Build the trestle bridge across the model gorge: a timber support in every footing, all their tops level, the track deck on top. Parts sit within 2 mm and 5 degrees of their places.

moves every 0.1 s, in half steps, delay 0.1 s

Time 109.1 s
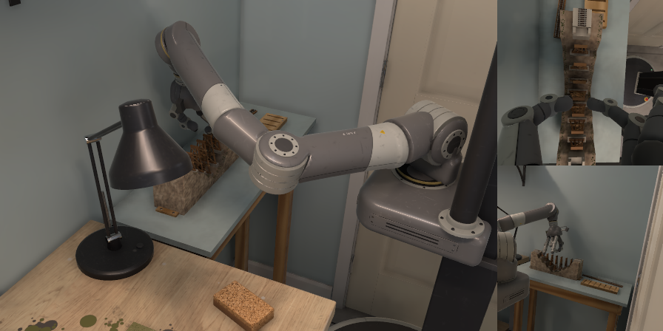C531 R476667574516595526591496458022t500475658i530625657m500521659r470625657e518633482

R527494591490504503500t500501500i500500499m500501501r500499500
R527498597488506505500i500501499r500502498e476472585
R527500599486506507500e479472595
R529502599484506507500i500502499r500502499e485468599
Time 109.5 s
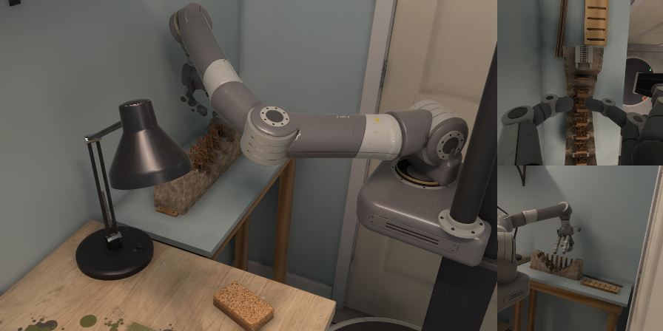C531 R481666594514597517589495455020t500477657i530624657m500520660r470624657e514626501

R529500599484508507500e491466605
R529500599484508507500e500468608
R529502599484506509500e506472614
R529502599486506507500
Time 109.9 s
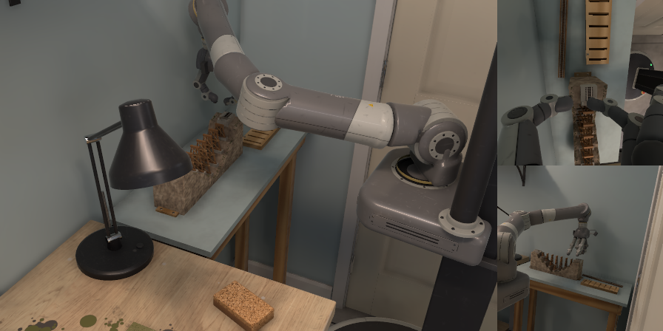C531 R488666616510599503587493451021t500476658i530625657m500521660r470625657e513619526

R527502597490504505500
R527508597494504504500
R527518593
R527528591
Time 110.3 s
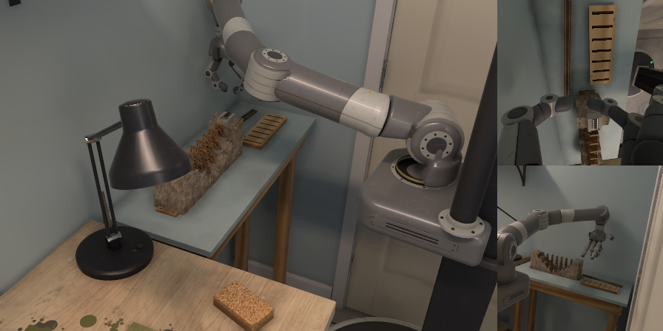C531 R494667637508600496585491448021t500476658i530625657m500521660r470625657e519617550

R524544583e522534579
R520560573e520544569
R515574555e512550547
R510580538
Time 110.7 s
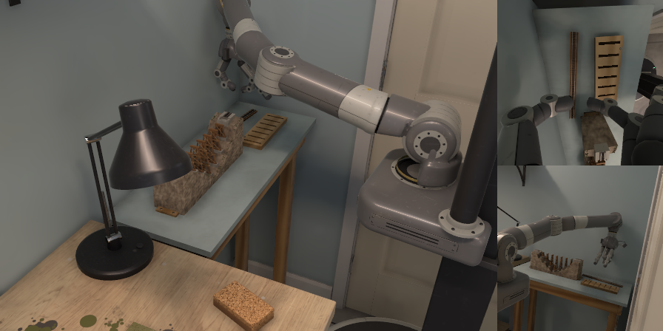C531 R499678655507600495585491448022t500476658i530625657m500521660r470625657e524625566

R505574520
R500564506
R498550500
R498538498
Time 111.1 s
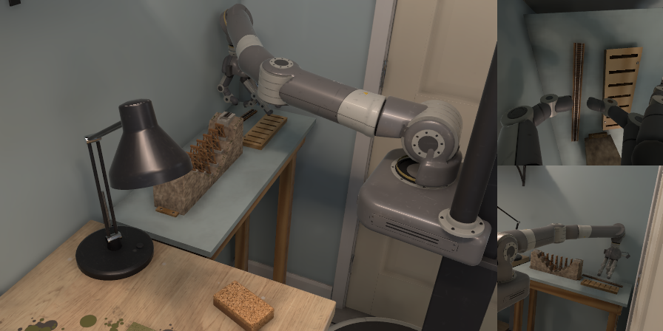C531 R500693659507600496585492448022t500476658i530625657m500521660r470625657e524633567

R500524498
R500516498
R500510500
hold
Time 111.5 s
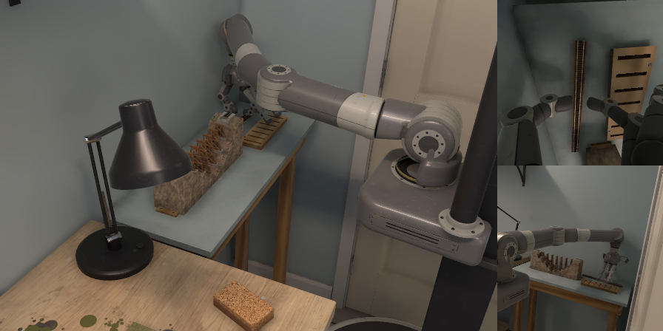C531 R500698659507600496585492448022t500476658i530625657m500521660r470625657e523635567

R500502500
hold
hold
R500508500
R498514502
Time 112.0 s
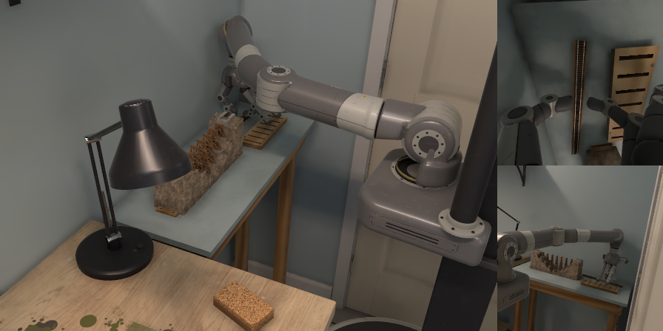C531 R500699659507600496585492448022t500476658i530625657m500521660r470625657e523636567

R498518502
R500518502
R500516500
R500512500
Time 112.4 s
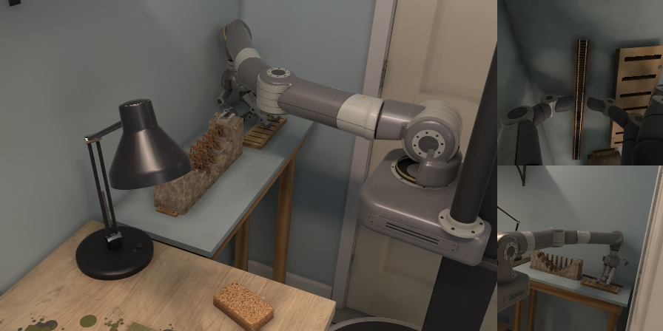C531 R500703659507600496585492448022t500476658i530625657m500521660r470625657e524638567

R500508500
hold
hold
R500500500
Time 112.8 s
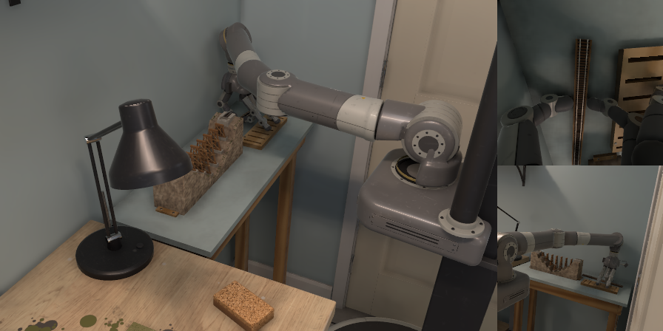C531 R500705659507600496585492448022t500476658i530625657m500521660r470625657e524638567

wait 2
Rt500505500m500495500
hold
Rt500505500m500495500
Rt500499500m500499499
Rt500501499i500498501m500494497r500498501
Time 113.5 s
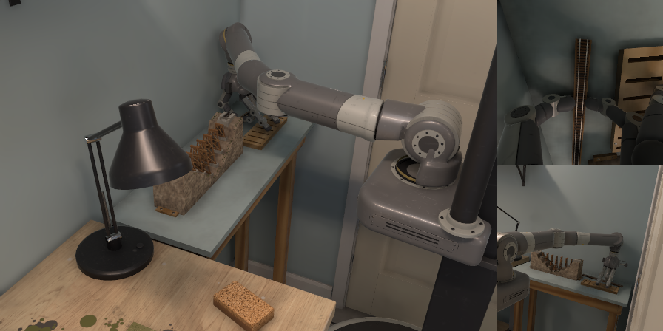C531 R500705659507600496585492448015t500480658i530625657m500518661r470625657e524638567

Ri500496503m500495497r500497503
Rt500503498i500496503m500495498r500496503
Ri500494505m500495498r500493506
R500496500t500504498i500493505m500494497
